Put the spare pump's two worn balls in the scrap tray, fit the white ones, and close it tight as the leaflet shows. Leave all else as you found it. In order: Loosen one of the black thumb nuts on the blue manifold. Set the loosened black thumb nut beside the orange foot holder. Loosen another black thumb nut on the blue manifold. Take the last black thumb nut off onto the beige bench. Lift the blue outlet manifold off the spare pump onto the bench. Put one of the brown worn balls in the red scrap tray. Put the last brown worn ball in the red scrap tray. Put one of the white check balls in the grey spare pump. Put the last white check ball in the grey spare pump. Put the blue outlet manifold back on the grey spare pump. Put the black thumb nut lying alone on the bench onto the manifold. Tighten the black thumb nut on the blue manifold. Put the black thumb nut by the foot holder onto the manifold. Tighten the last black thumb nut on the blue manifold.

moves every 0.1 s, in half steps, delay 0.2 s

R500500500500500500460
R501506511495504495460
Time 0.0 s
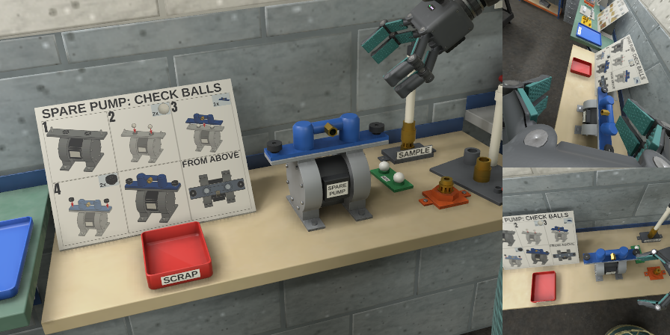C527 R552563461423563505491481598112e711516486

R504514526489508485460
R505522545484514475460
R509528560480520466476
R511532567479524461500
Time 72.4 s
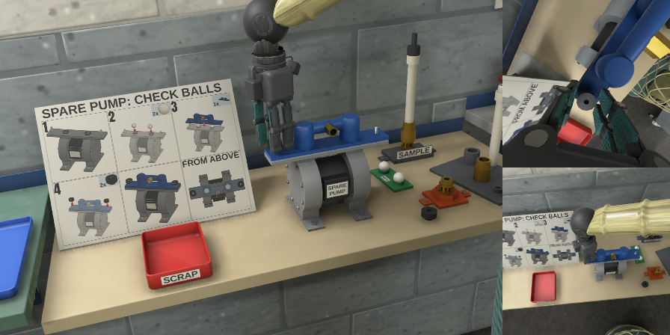C527 R507603491500600500553500415037e614500467

hold
hold
hold
R500498500500498500500
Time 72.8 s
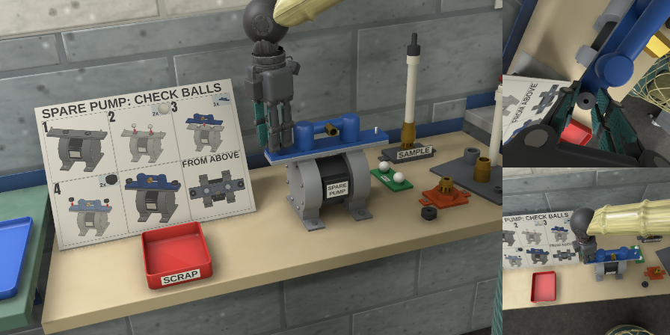C527 R507603491500600500553500415029e614500467

R500498500500468500500
R500498500500426500500
R500498500498400499500
R502498501498394501500
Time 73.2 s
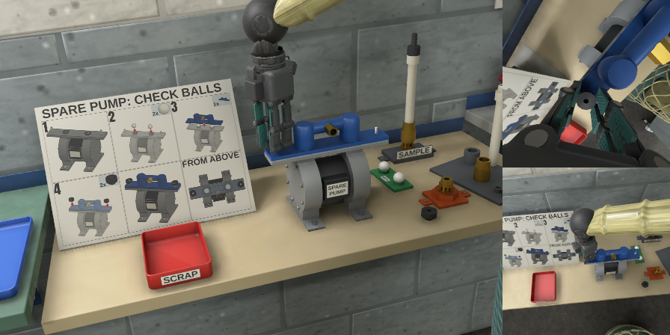C527 R507603491500600501573500432028e616502472

R502498501498394501500e524544558
R502498501496394499500
R502498501498394499500
R502498499498396499500
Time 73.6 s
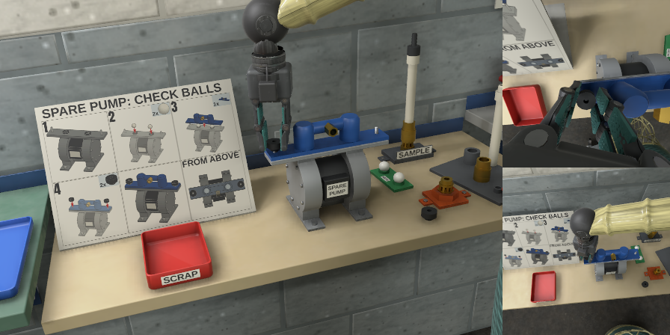C527 R507603491500600501600500505028e621512484

R502498499498396499500
R502498499498394499500
R502498499498394499500
R502498499498394499500
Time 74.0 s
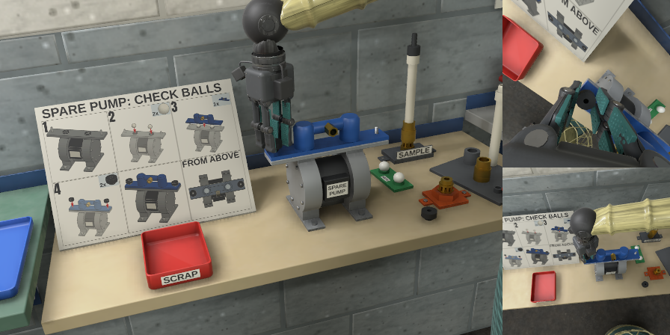C527 R506603492499600501566500575028e624523494

R502498499498394499500
R502498501499396498500
R502498501499396498500
R502498501498394499500
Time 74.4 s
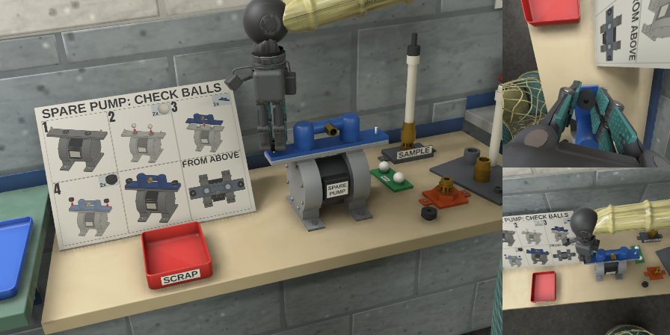C527 R506603491500600501492499600028e625533501

R504496501498394499500
R502496501498394499500
R502496501498394499500
R502496501498396499500
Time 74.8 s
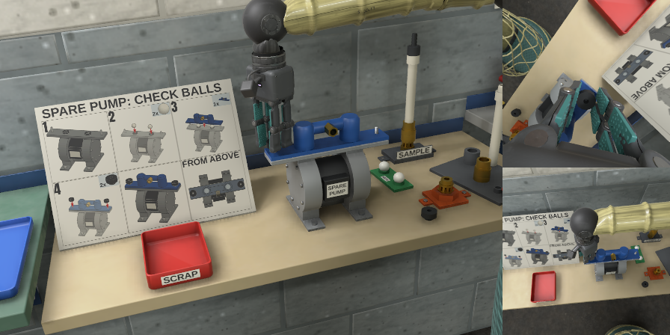C527 R507603491500600500423499564028e625543506

R502496501500394500500
R502496501500394500500
R500496500500394500500
R500494500500396500500
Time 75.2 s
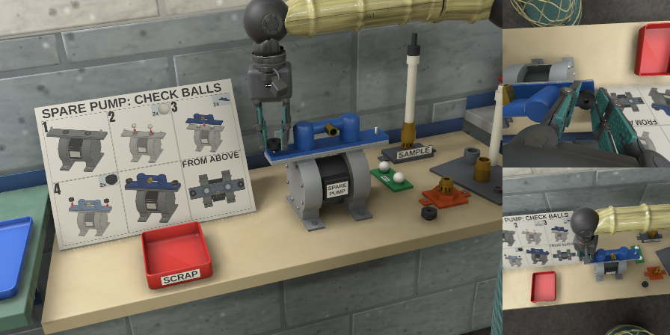C527 R507603491500600500401500489028e625551509

R500492500500396500500
R500492500500394500500
R500490500500394500500
R500488500500396500500
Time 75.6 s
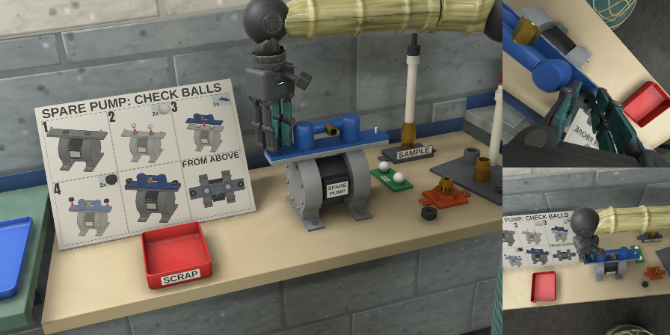C527 R507603491500600500438500421028e624557511

R500490500500426500500
R498500499500468500500
hold
hold
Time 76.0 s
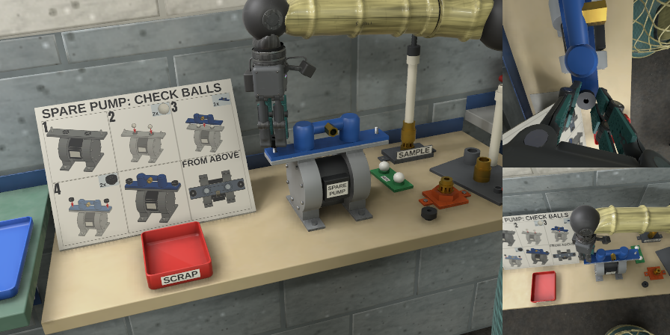C527 R507602492500600500487500401028e624560512

R499476498500502500500
R494452492500506500500
R483456479500518500500
R472480466500530500500
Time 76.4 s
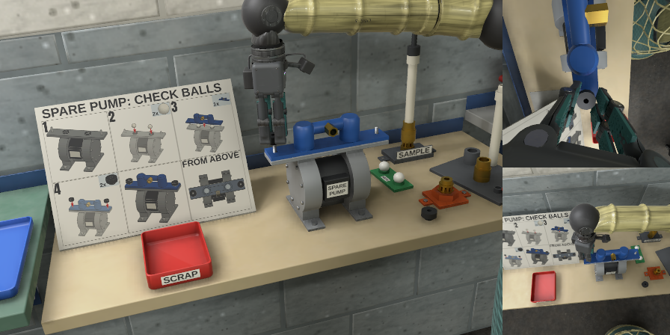C527 R506597491500600500485500401028e623557510

R466512456500542500500
R465536452500552500500
R469552451500554500500
R471562453500554500500
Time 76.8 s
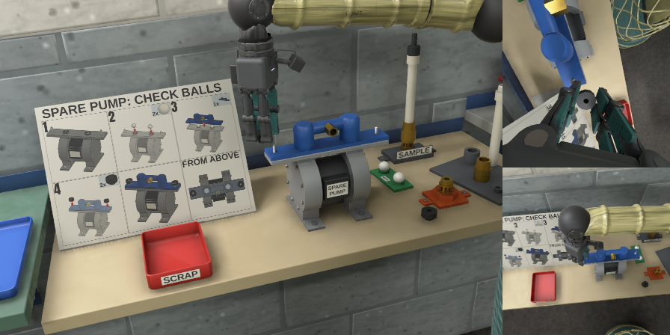C527 R500598482500600500456500410028e616555507

R474568456500554500500
R478570459500556500500
R482570464499556502500
R483574469499554502500
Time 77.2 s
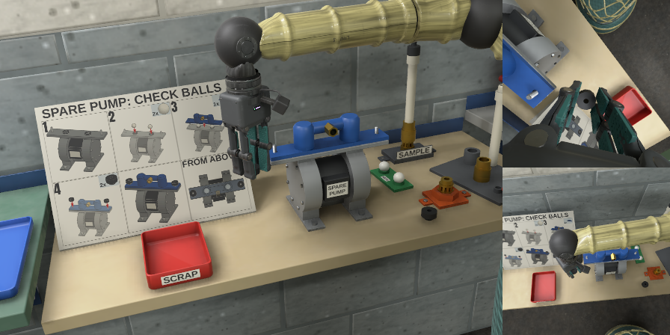C527 R494612473501600500423500436028e609557504

R486578476500554500500
R490578477500554500500
R492568481500546500500
R493556486500538500500
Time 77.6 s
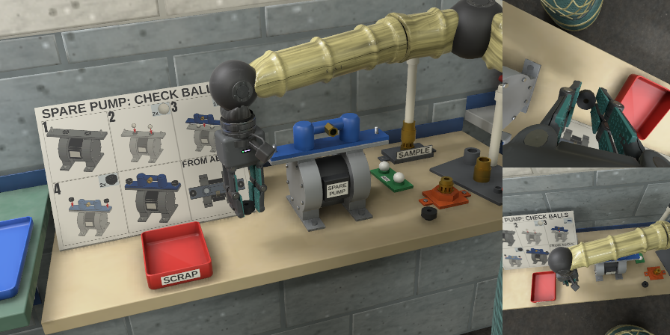C527 R490630467500600500404500472028e604561503

R494546490500526500500
R498540493499514502500
R501532496499506502500
R502526501
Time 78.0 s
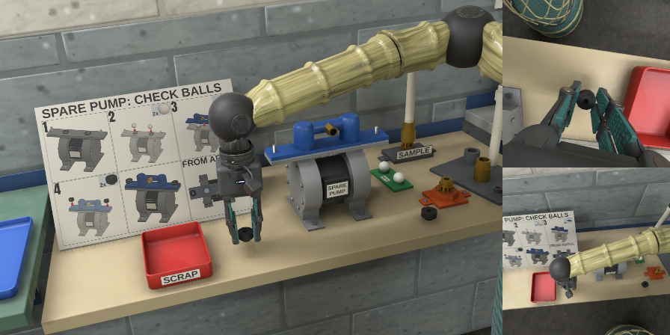C527 R489641465500600499400500493028e601565503

R498516499500502500500
hold
hold
hold
